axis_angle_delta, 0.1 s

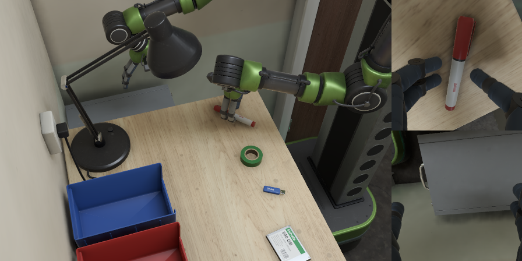R 600 -221 -5, 0 0 -100, 100 0 0, 126, tips 0 -75 146, 12 74 147, -12 74 147. L 389 22 31, 0 0 -100, -68 -73 0, 34, tips 0 25 145, 12 -26 146, -12 -26 146. Camera 763 872 1095, -18 -60 -78, -96 29 0

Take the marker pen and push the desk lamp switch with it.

right position: 0.0 0.0 0.0; rotation: -0.28 -0.96 0.00 0.1
left position: -0.1 0.0 -1.9; rotation: 0.30 0.29 -0.91 0.1; gripper: 3.4; thumb: 0.0 0.1 0.0; index: 0.0 0.1 0.0; middle: 0.0 0.1 0.0
